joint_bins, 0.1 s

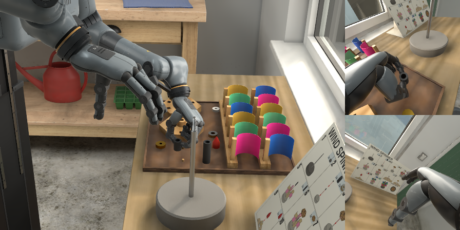R joints 53 124 -59 134 -108 30 -131, 465 -294 379, 22 1 -98, 97 6 22, 96, tips 17 -13 122, 29 106 123, 6 107 125, -18 107 121. L joints -17 30 -24 115 34 -49 17, 407 145 50, -16 -40 -90, -97 23 7, 7, tips 17 -29 108, 25 -60 109, 6 -44 66, -13 -41 59. Torso joints 780. Base. Camera 828 -1047 812, -31 83 -47, 93 36 2

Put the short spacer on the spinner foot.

128 128 128 128 128 128 128 255 128 128 128 128 128 128 128 128 128 128 128 128 130 126 129 136 125 118 134 0 128 128 128 128 128 128 128 128 128 128 128 128 128 128 128 128
